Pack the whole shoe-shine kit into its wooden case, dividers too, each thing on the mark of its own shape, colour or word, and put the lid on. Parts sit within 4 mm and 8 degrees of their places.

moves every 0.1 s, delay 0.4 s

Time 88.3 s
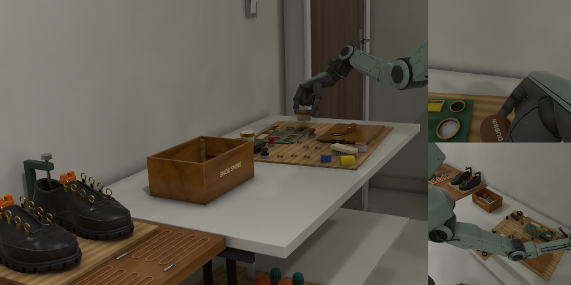C514 R582605778467588467430500571029t519523649i519590650m508552580r487549572e655564699

R471487443499489500500
R471488442499489500500m500501499r500502499
R471489442499489500500
R471489442499489500500
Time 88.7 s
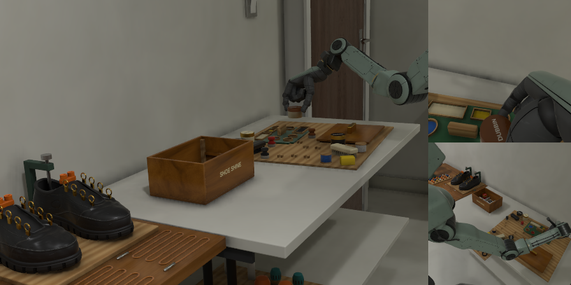C514 R570597754472589463420500560030t519523649i519590650m508553576r487550569e650574689

R472490442499488500500
R472490442499488500500
R471491442499489500500
R471492442499489500500
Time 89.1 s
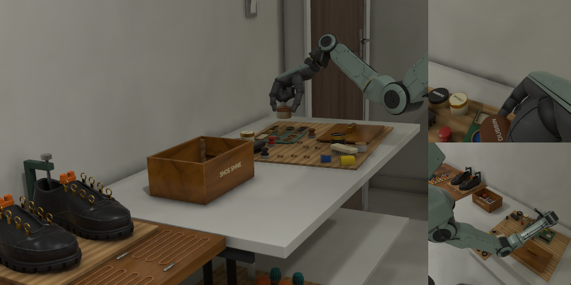C514 R557592729479589459411500546030t519523649i519590650m508554575r487552567e643580679

R472492443499489501500
R472492443499489501500
R472492443499490500500
R471492442500490500500
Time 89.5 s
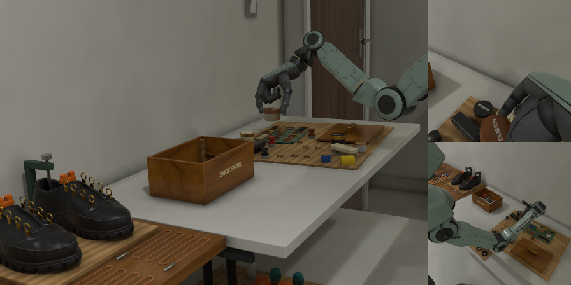C514 R544588703486589456405500530030t519523649i519590650m508554575r487552567e635582671

R471493442500489500500
R472494442499489500500
R472494443499490501500
R472495443500490501500
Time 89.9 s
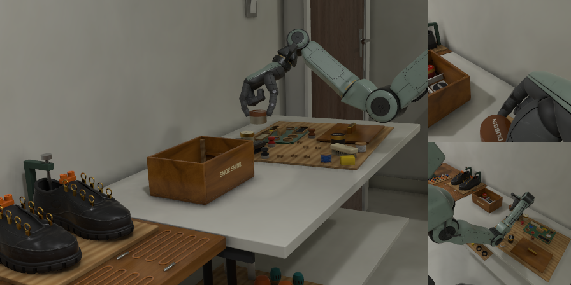C514 R532584678494589454401500514030t519523649i519590650m508554575r487552567e626581662

R472495442500489501500
R472496442499489501500
R472497442500490500500
R473499445500491500500
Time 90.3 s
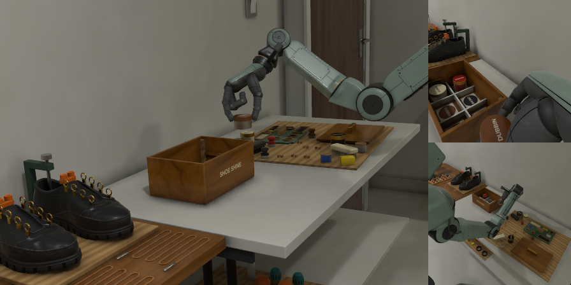C514 R519582652501588453400500498030t519523649i519590650m508554575r487552567e616577653

R475501450500491501500
R481503462500493501500
R488506477500496501500
R494506490
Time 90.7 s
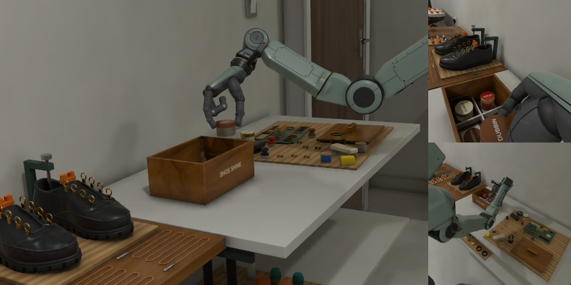C514 R506581626510588454402501481030t519523649i519590650m508554575r487552567e605570642

R498502497
hold
hold
hold
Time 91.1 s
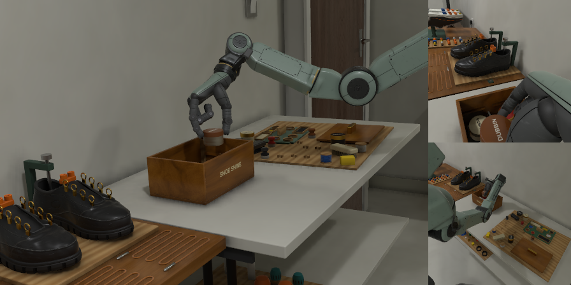C514 R499583611514589456404501471030t519523649i519590650m508554575r487552567e598562635

hold
R500499501
R500499501
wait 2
R500504500
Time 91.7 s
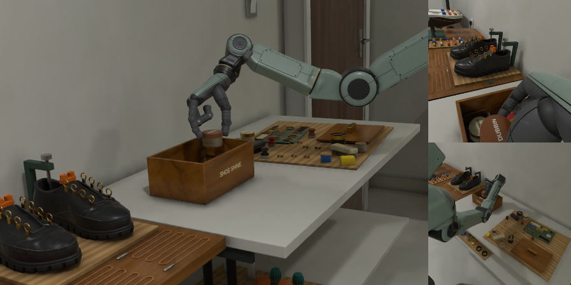C514 R498583611513589455404500472030t519523649i519590650m508554575r487552567e598562634

R501510500
R501518500
R500525500
R500530500
R500530500
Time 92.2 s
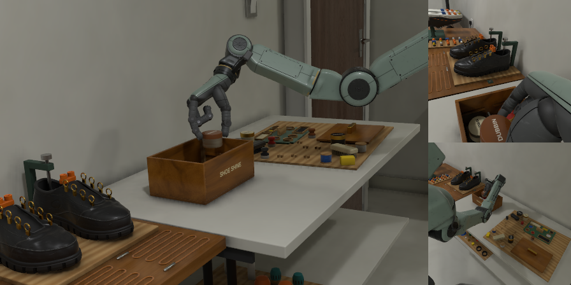C514 R498584611513589455404500472030t519523649i519590650m508554575r487552567e599563634

R501527500500500501500
R501524500
R501519500
R501515499
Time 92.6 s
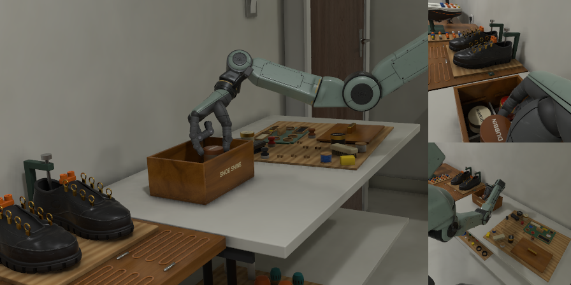C514 R498596611513588455404500472030t519523649i519590650m508554575r487552567e601566634

R502512499
R502510499
R502508499
R501505500
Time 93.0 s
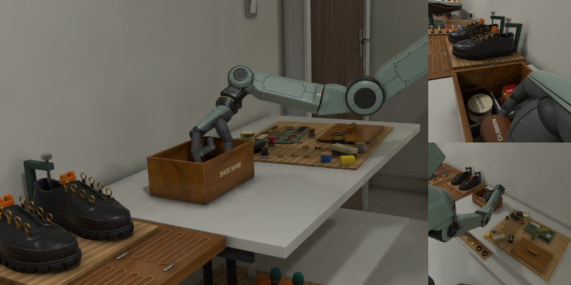C514 R499606611513589455404500472030t519523649i519590650m508554575r487552567e603569634

hold
hold
R500500500
hold
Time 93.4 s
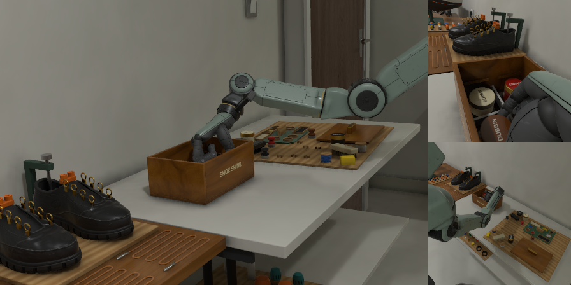C514 R499610611513589455404500472030t519523649i519590650m508554575r487552567e604570633

hold
hold
hold
R500500499
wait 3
Rt501509499i501491499
Rt499500500i500499500
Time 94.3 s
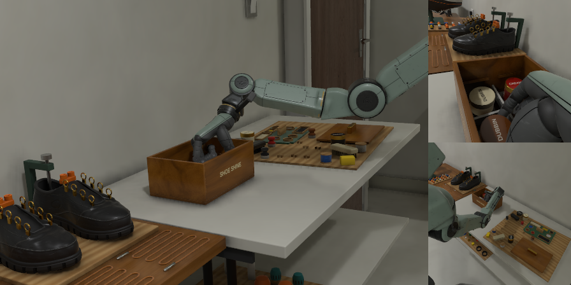C514 R499611611513589455404500472030t519523649i519590650m508554575r487552567e604570633

Rt500499500i500501500
hold
Rt500499500i500501500
hold
Rt500497500i500503500
hold
Ri500502500m500500501r500499501
Ri500499500m500499507r500498506
R500498501m500498508r500497507
R499495501m500498509r500497508
R497492501m500500507r500499506
R497489501m500500505r500500505
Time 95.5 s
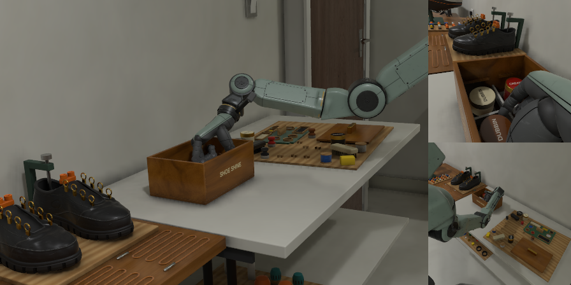C514 R499611611513589455404500472037t519519649i519595650m508554575r487552567e604571633

R499486501m500501504
R500482501
R500478501
R500473500
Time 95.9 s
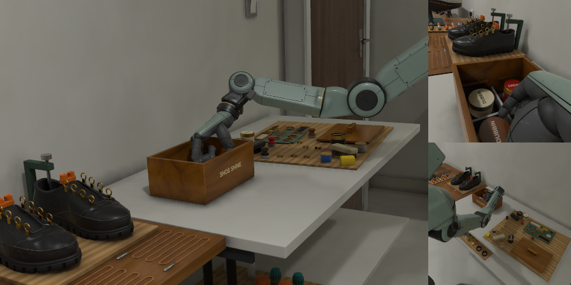C514 R499609611513589455404499472036t519518649i519594650m508552586r487548576e603570633

R500480500
R500495500
R500504500
hold
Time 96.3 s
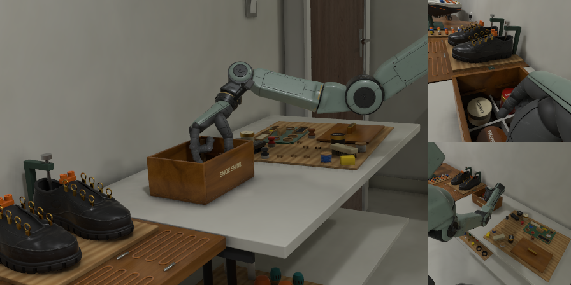C514 R498602611513589455404499472036t519518649i519594650m508553589r487549579e602568634

hold
hold
R500498500
R500494500e500493500
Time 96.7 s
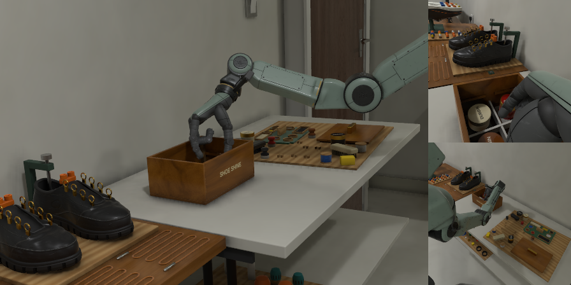C514 R498597611513589455404500472036t519518649i519594650m508553590r487549579e601567634

R500486500e500485500
R500479500e500480500
R501475500e499478500
R500474500e499477500
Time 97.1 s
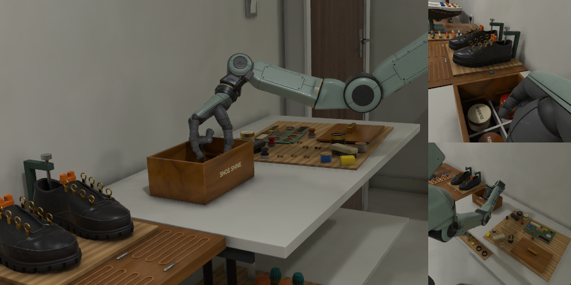C514 R498596611513589455404500472036t519518649i519594650m508553590r487549579e601567634

R500476500e499478500
R500479499e500479500
R500481499e500479500
R500480500e500479500
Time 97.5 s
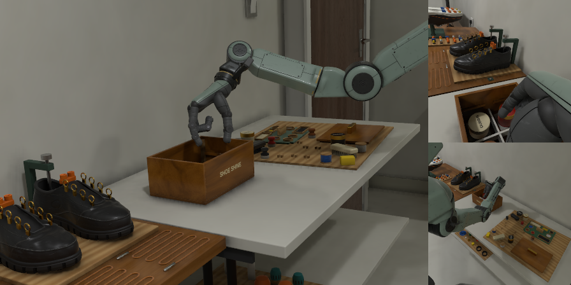C514 R498588611513589455404499472036t519518649i519594650m508553590r487549579e601559634

R501480501e500480501
R500480501e500480501
R500480500e500480500
R500482499e500480500
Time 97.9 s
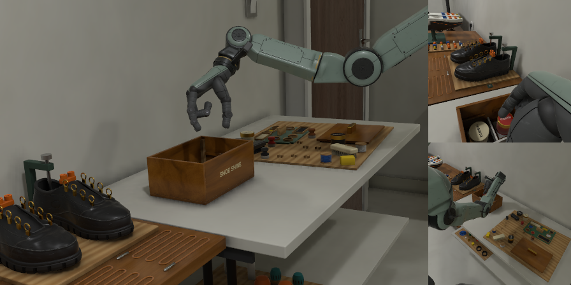C514 R498577611513589455404500472036t519518649i519594650m508553590r487549579e601549634

R500488499e501482500
R500495500
hold
hold
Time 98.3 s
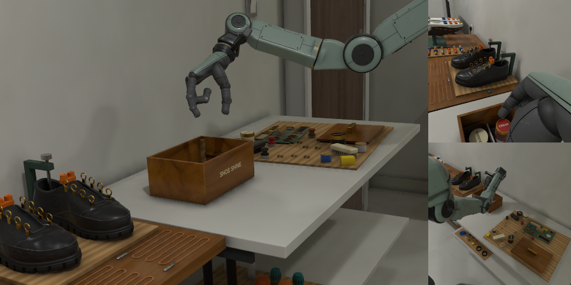C514 R498568611513589455404499472036t519518649i519594650m508553590r487549579e601540634

hold
hold
R504500508500504499500t500499500i500501500
R508503517501508498500t500495500i500505500
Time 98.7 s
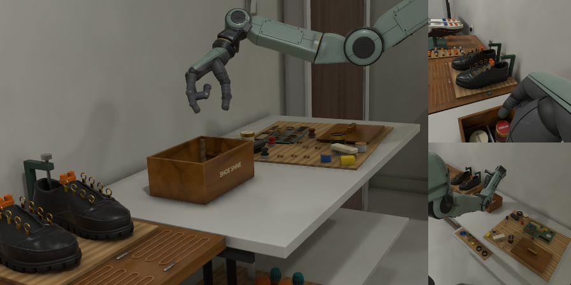C514 R498566611513589455404500472036t519518649i519594650m508553590r487549579e601535634

R514506530503514497500t500494500i500506500
R519508541504519496500
R522510549504523495500
R523512553504526495500
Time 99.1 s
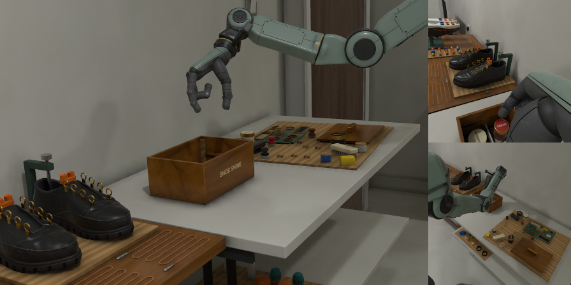C514 R499566614512589455403501476037t519518649i519594650m508553590r487549579e602537634

R524513554505526494500
R524512554505526494500
R523512554505526494500
R523513554505526494500
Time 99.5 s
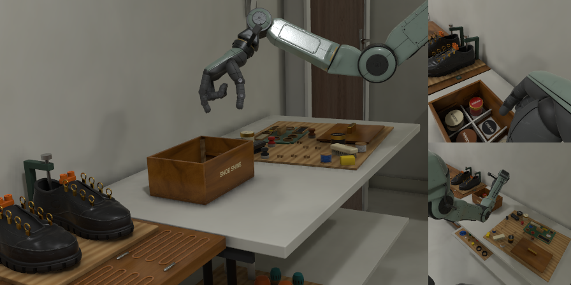C514 R508570632503590458401507507045t519513649i519600650m508553590r487549579e612548637

R524513554505526494500
R524513554506526493500
R523513554506526493500
R522513553505526494500
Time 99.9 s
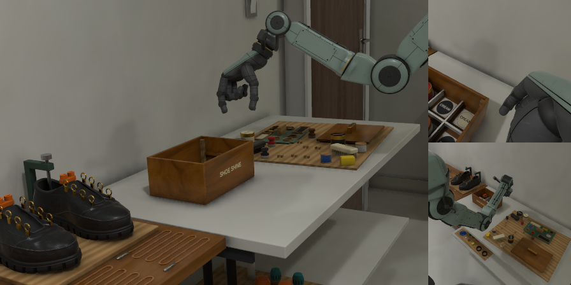C514 R518576656495593464412513546045t519513649i519600650m508553590r487549579e622556640

R523514554505527494500
R523514554506527494500
R522514553506526494500
R522515553506526494500
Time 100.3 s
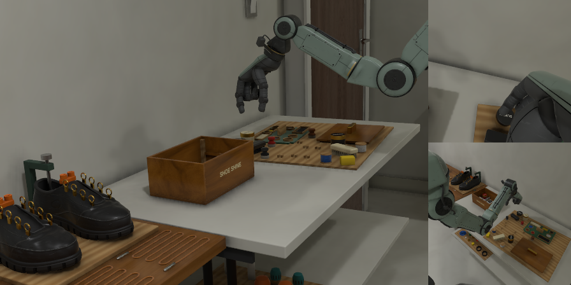C514 R529582680491596473439516578045t519512649i519600650m508553590r487549579e627559643

R522516554506526494500
R522516554505526494500
R521516552505526494500
R520516550505525494500
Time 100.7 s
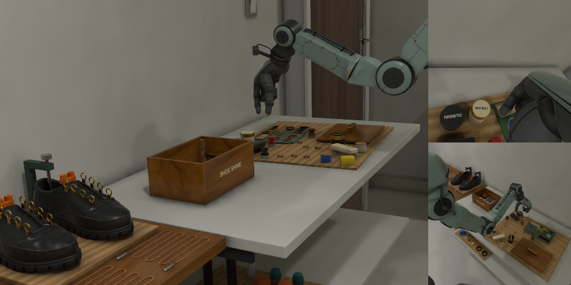C514 R540588704490598484476514596045t519512649i519600650m508553590r487549579e628558647

R517516543505521495500
R515516537505518495500
R512515529504514496500
R507512520502509498500
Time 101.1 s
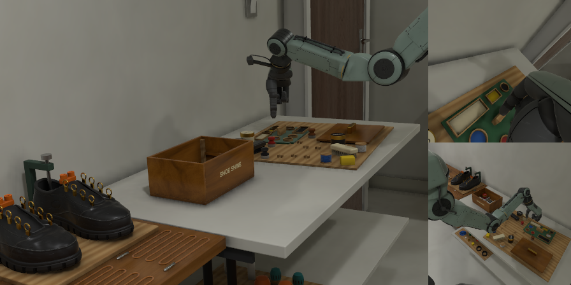C514 R550595728494600493516508598045t519512649i519600650m508553590r487549579e625553654

R504509510501505499500
hold
hold
hold
